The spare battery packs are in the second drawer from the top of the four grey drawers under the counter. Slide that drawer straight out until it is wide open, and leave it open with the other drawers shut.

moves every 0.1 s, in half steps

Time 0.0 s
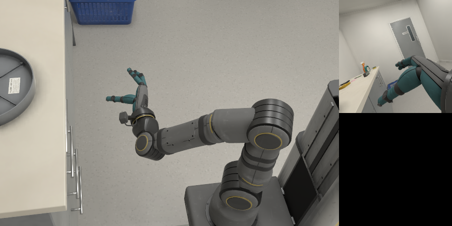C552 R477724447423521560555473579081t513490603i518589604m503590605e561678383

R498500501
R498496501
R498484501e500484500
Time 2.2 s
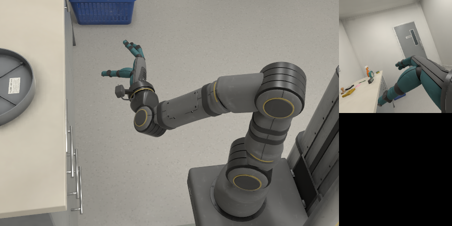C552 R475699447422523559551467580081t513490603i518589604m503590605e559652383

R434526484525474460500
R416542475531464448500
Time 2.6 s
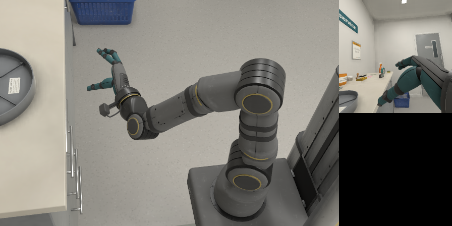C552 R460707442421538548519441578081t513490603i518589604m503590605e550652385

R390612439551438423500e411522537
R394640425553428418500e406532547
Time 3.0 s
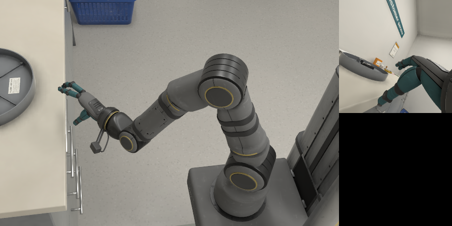C552 R443732429429562533458425551081t513490603i518589604m503590605e534657392

R455672445553422437500e419562581
R482658497551432450500e437570598
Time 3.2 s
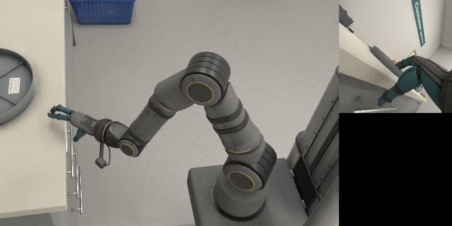C552 R439747424434570528435429527081t513490603i518589604m503590605e526662399

R508644550547446464500e459578614
R534634586544454473500e483584623
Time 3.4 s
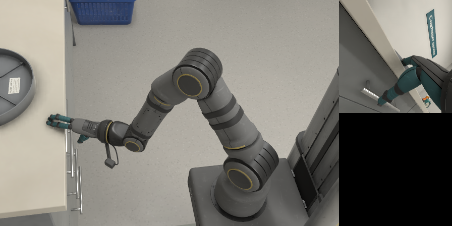C552 R441754428434569529429430504081t513490603i519604596m504604600e522668407

R554654600534462474500i500489505m500490503e503598632
R569672602521470474500i498475513m499479508e520610634
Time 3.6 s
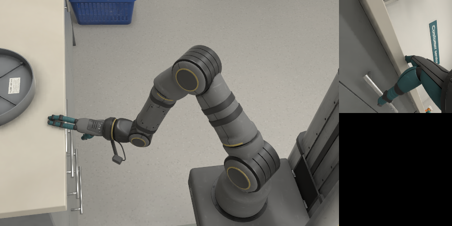C552 R441757430431567529429430495081t513489603i519612590m504612596e522672414

R494508506499500498500i498470516m499472510
Ri498466517m499469510
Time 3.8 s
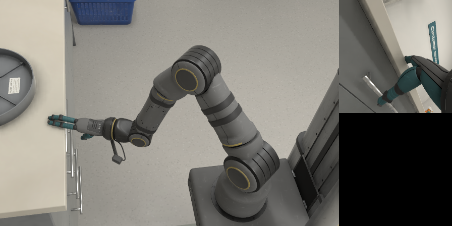C552 R441756430430565529431428494081t513489603i519608594m504608599e522672414

R494510508i498463516m499466509
Ri498459514m499464507
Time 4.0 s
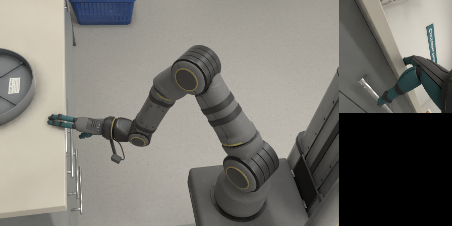C552 R440754430428564529432427492081t513489603i518602598m503601602e522672414

Ri499460512m500465505
R504522511m500465504
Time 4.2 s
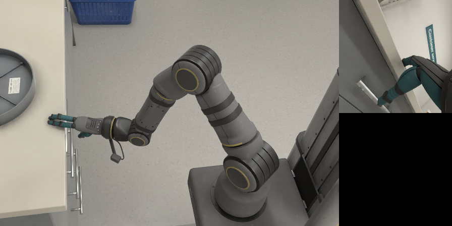C552 R440753430428563529433426492081t513489603i518598600m503596604e523672414

R509520514i499464509m500465502
R520510517496504487500m500466501
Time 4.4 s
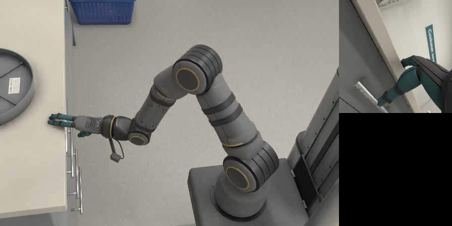C552 R440752430428563528432427492081t513489603i518594602m503592605e523671413

R531498519496502487500i499466507m500467500
R552490525494502487500
